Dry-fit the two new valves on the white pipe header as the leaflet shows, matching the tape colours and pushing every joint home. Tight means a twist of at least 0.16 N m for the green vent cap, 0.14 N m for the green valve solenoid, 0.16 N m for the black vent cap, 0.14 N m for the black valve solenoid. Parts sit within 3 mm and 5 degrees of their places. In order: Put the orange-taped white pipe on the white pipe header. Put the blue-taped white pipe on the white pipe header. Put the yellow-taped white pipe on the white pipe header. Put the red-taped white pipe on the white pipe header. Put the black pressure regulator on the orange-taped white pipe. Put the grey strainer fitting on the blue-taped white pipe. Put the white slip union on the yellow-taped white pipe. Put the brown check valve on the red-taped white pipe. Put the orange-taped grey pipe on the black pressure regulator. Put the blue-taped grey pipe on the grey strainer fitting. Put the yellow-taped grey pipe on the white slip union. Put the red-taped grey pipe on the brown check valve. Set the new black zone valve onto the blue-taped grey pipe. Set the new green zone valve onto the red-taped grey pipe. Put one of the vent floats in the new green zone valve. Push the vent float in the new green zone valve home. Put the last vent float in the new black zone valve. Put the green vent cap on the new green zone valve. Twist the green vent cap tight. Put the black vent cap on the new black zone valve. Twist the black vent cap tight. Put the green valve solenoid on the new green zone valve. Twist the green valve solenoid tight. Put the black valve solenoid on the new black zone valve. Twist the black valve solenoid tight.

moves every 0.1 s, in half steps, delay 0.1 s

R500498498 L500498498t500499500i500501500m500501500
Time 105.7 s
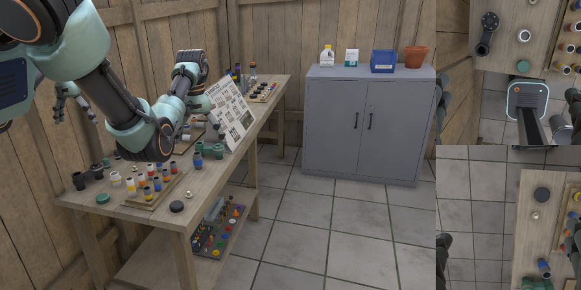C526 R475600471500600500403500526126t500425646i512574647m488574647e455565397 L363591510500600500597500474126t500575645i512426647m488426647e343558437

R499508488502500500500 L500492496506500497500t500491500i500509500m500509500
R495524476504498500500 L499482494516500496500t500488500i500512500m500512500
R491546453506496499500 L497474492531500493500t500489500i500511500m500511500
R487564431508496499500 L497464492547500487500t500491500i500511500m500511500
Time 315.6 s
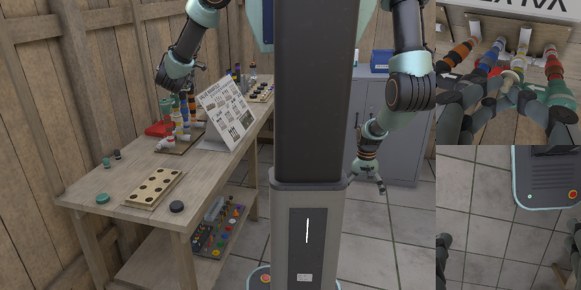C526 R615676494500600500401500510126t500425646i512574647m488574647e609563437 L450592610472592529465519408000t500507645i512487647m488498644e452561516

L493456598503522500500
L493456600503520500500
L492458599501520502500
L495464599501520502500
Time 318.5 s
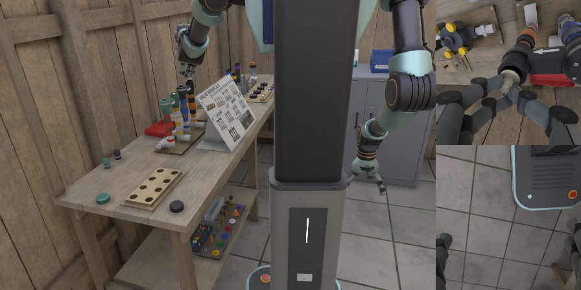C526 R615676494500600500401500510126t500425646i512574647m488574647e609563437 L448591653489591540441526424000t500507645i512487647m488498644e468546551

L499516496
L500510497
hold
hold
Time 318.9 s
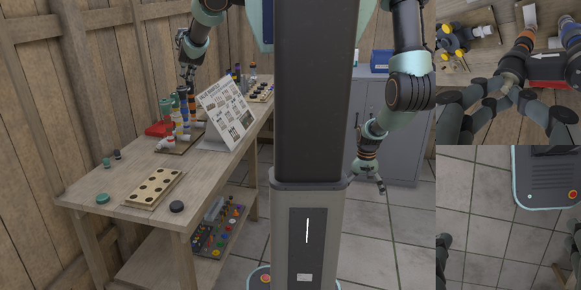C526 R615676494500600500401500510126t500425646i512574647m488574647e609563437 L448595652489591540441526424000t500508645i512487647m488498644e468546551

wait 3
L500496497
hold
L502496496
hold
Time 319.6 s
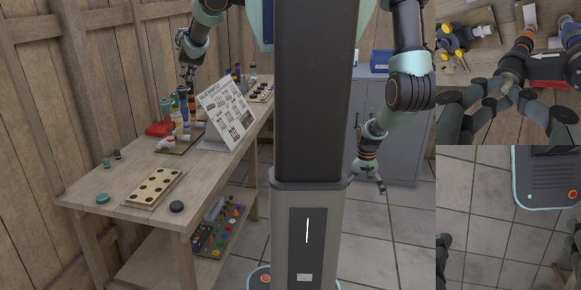C526 R615676494500600500401500510126t500425646i512574647m488574647e609563437 L448595653489591540441526424000t500508645i512487647m488499644e468546551

hold
L500496497t500493497i500512495m500502499
L500494497t500498499i500504499m500501500
Lt500501500i500499500m500499500
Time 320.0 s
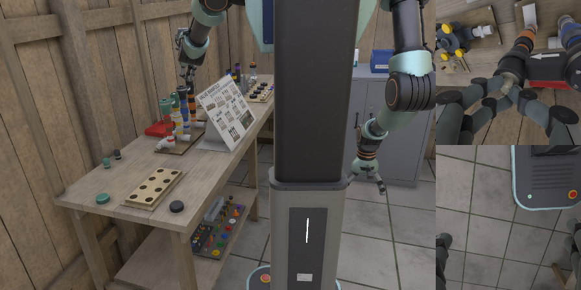C526 R615676494500600500401500510126t500425646i512574647m488574647e609563437 L448594652489591540441526424000t500508646i512487647m488498644e468546551

L502494499t500502500i500498500m500498500
Lt500503500i500497500m500496500
Lt500504499i500496499m500495500
Lt500513500i500489500m500484502
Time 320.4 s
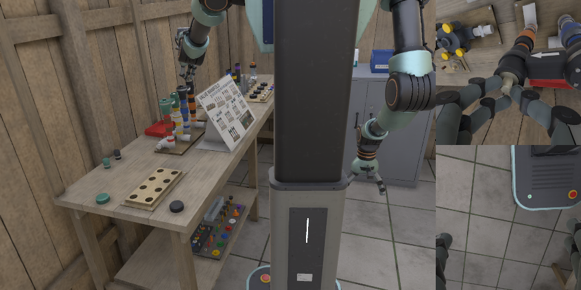C526 R615676494500600500401500510126t500425646i512574647m488574647e609563437 L448594652489591540441526424004t500511646i512484647m488496644e468546551

Lt500514500i500490500m500482502
Lt500513500i500494500
Lt500511501m500491501
L500498497t500504500
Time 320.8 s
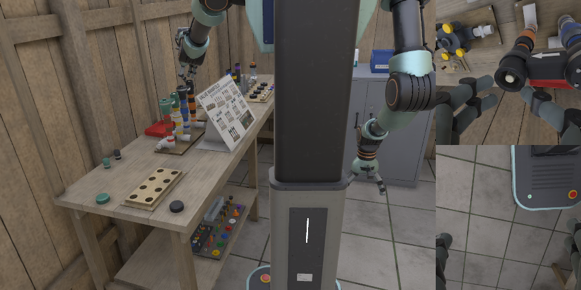C526 R615676494500600500401500510126t500425646i512574647m488574647e609563437 L448594652489591540441526424030t500524645i512475647m488479646e468546551

L500494497t500504500i500497500m500494500
L502474496500498500500t500510500i500488500m500487500
L497458490500496500500t500517500i500481500m500480500
L476468458498488501500t500515500
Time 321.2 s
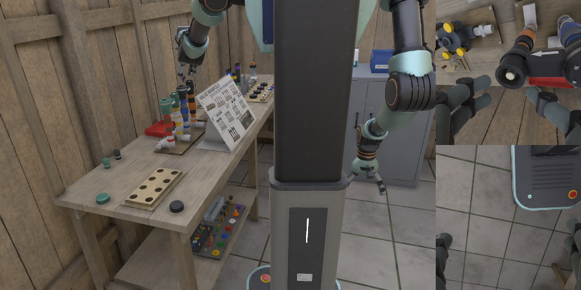C526 R615676494500600500401500510126t500425646i512574647m488574647e609563437 L448591652489591540441526423045t500532646i512470647m488470646e468546551

L452494423498480501500
L440514407498476501500
L437524407497474502500
L440530407497474502500
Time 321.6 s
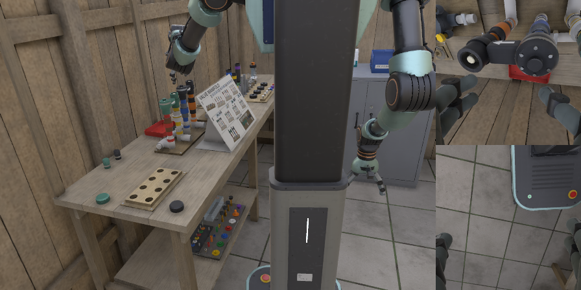C526 R615676494500600500401500510126t500425646i512574647m488574647e609563437 L438591637482591537453525415070t500544645i512457647m488457646e458551540

L440532407497474502500
L443532408497474502500
L443532408495472504500
L443536405494474502500
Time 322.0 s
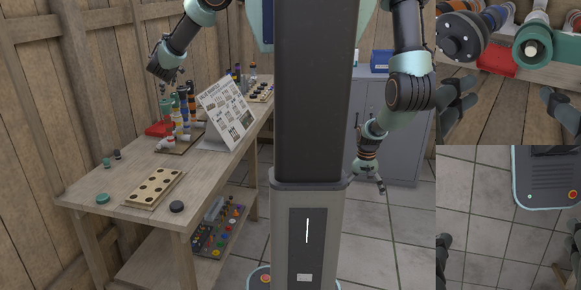C526 R615676494500600500401500510126t500425646i512574647m488574647e609563437 L424598618474592530470522407071t500544645i512457647m488457646e445552524

L447538407496476501500
L450540407494476502500
L455544407494476502500
L460550407494478502500
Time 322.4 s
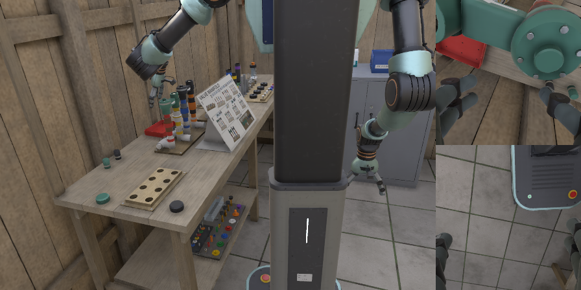C526 R615676494500600500401500510126t500425646i512574647m488574647e609563437 L412607599468592521487518402071t500544645i512457647m488457646e434545509

L465554411494480502500
L469558408494480502500
L474560409494482502500
L479560408494484502500
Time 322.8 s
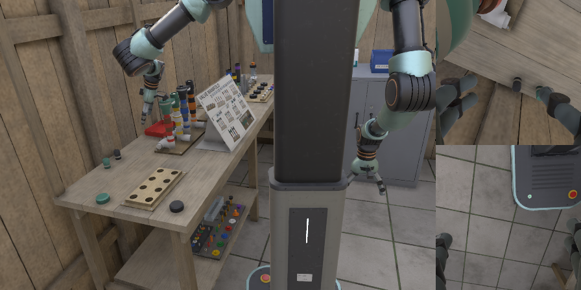C526 R615676494500600500401500510126t500425646i512574647m488574647e609563437 L403619580464592512501514401071t500544645i512456647m488457646e428539499

L478560404494484502500
L476552405496486501500
L473548400496488501500
L471542399493490500500
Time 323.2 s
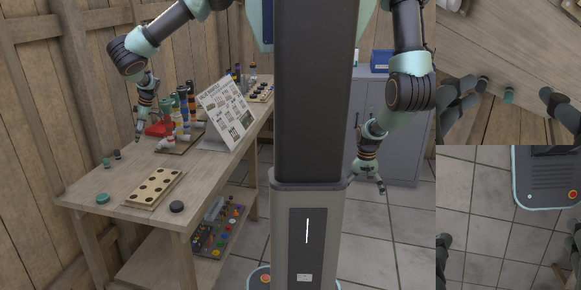C526 R615676494500600500401500510126t500425646i512574647m488574647e609563437 L397632560462592505512510401071t500544645i512456647m488457646e426536491

L472538396493492500500
L471536394494492502500
L470532397496494501500
L469528396494496499500
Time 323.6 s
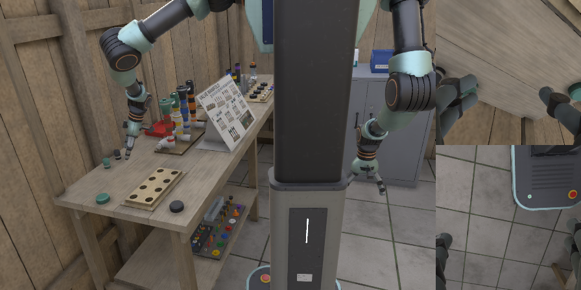C526 R615676494500600500401500510126t500425646i512574647m488574647e609563437 L390640538461592499518506402071t500544645i512456647m488457646e424531484

L469524396494498499500
L468526391494500502500
L467526392494502502500
L467524392496504501500
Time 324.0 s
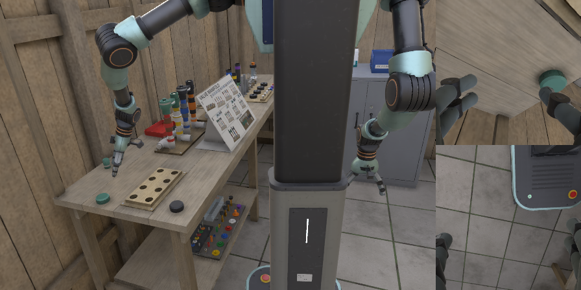C526 R615676494500600500401500510126t500425646i512574647m488574647e609563437 L383646516461592495519503402071t500544645i512456647m488457646e423527478

L469522396496504501500
L477518417
L484512442498502501500
L493506470
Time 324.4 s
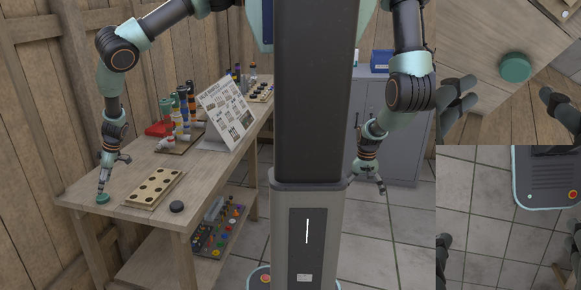C526 R615676494500600500401500510126t500425646i512574647m488574647e609563437 L376651496460592494517500401071t500544645i512456647m488457646e426529471

hold
L501498502
hold
L501500502t500496500i500504500m500504500
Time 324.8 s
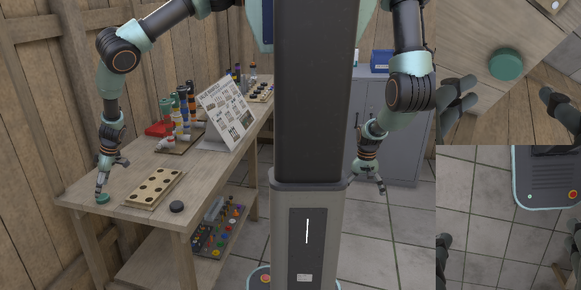C526 R615676494500600500401500510126t500425646i512574647m488574647e609563437 L375652494460591494516500401071t500544645i512456647m488457646e427530469

L501520504500502500500t500495500i500505500m500505500
L500542507t500495500m500505500
L502548506t500495500i500505500m500505500
L504540502t500495500i500505500m500505500
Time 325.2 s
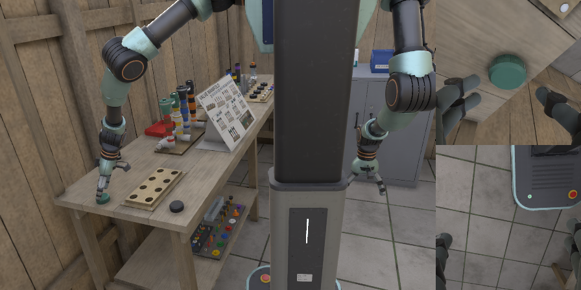C526 R615676494500600500401500510126t500425646i512574647m488574647e609563437 L375658494460592494515500401062t500540645i512461647m488461646e430536469

L503526500t500495500i500505500m500505500
L503514500t500495500i500505500m500505500
Lt500495500i500505500m500505500
Lt500495500i500505500m500505500
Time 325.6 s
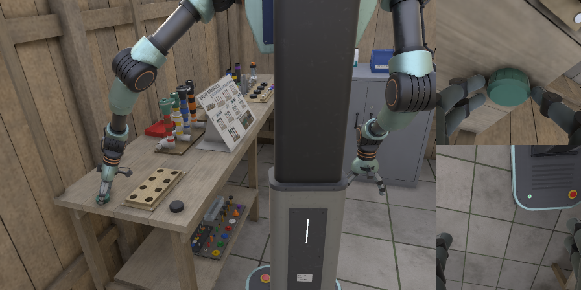C526 R615676494500600500401500510126t500425646i512574647m488574647e609563437 L375663495460591494515500401051t500534646i512466646m488466646e435544472

Lt500495500m500505500
Lt500495500i500505500m500505500
Lt500501500i500505500m500499500
L502502496497500500500t500501500
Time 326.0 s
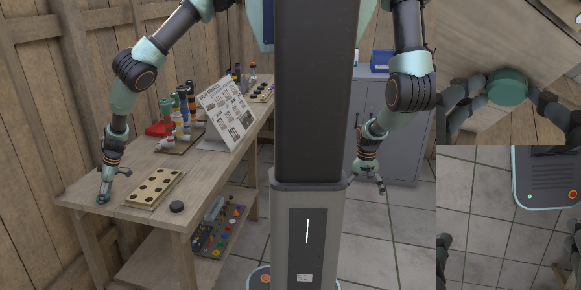C526 R615676494500600500401500510126t500425646i512574647m488574647e609563437 L375663495460591495515501401045t500530646i512467647m488469647e435544472

Li500505500
Lt500492498i500505499m500506499
Lt500478493i500516496m500517496
Lt500466486i500526492m500527492
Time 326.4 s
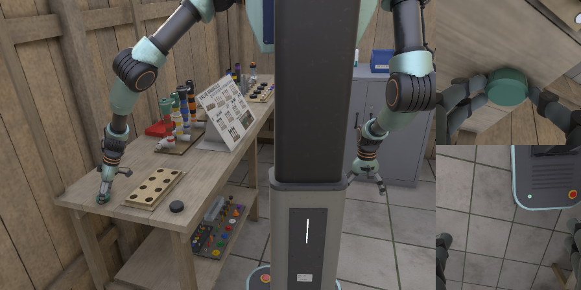C526 R615676494500600500401500510126t500425646i512574647m488574647e609563437 L375663495460591494515500401044t500530645i512468646m488469647e435544472

L503498498t500465484i500529491m500530490
L502482499t500465484i500529491m500531490
L501464504t500466484
L504444529500498500500
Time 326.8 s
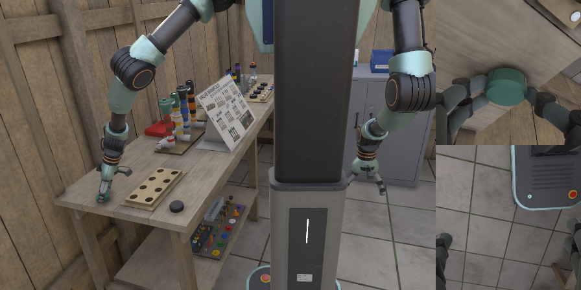C526 R615676494500600500401500510126t500425646i512574647m488574647e609563437 L375661494460591494515500401040t500527644i512470646m488470646e434543471

L512434559500496500500
L515444584498496501500
L519458601498496501500
L518466610
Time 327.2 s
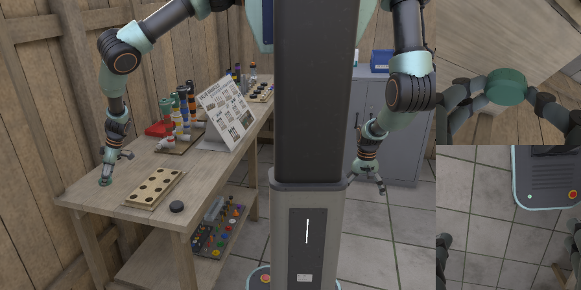C526 R615676494500600500401500510126t500425646i512574647m488574647e609563437 L377650507460591493518500402040t500527644i512470646m488470646e426531473

L518466610
L517466605
L521464607500502500500
L521460602500504500500
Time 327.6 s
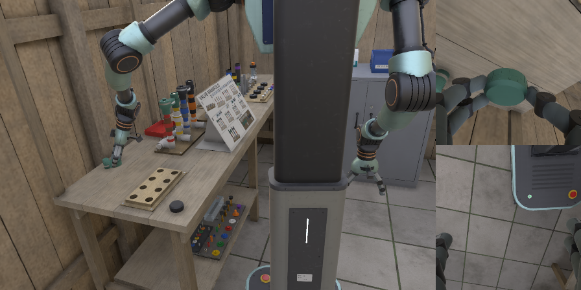C526 R615676494500600500401500510126t500425646i512574647m488574647e609563437 L381643530460591492518499402040t500527644i512470646m488470646e425532482

L523454603500506500500
L523450598500506500500
L527444592500508500500
L530436590500510500500
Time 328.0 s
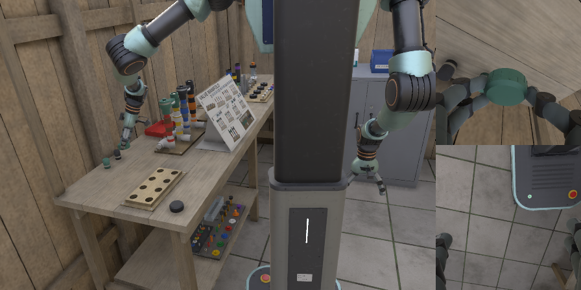C526 R615676494500600500401500510126t500425646i512574647m488574647e609563437 L386633552460591493514499401040t500527644i512470646m488470646e426536490

L531432582501512502500
L535424576501514502500
L537420569500514500500
L542420569500516500500
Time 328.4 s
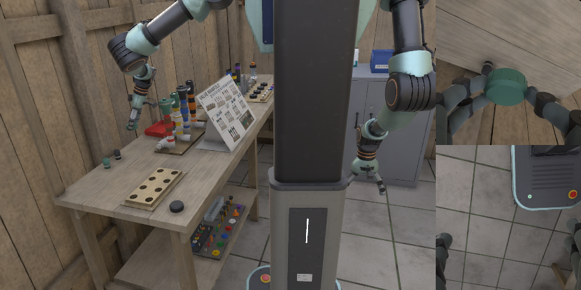C526 R615676494500600500401500510126t500425646i512574647m488574647e609563437 L393618569459591497505499400040t500527644i512469646m488470646e425535497

L546424568500516500500
L555430569500518500500
L561438571500520500500
L566446571500520500500
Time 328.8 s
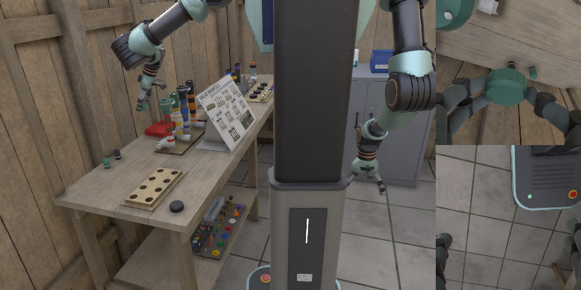C526 R615676494500600500401500510126t500425646i512574647m488574647e609563437 L404603583459591502493499400040t500527644i512469646m488470646e426535503

L571454574500520500500
L577462575500520500500
L580470573501520502500
L580474570501522502500
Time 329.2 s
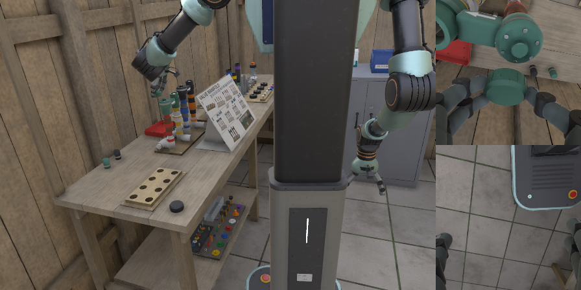C526 R615676494500600500400500510126t500425646i512574647m488574647e609563437 L419594599460591508478499402040t500527644i512469646m488471646e437547514

L578478567500520500500
L559488551500516500500
L541498534501510502500
L518502514
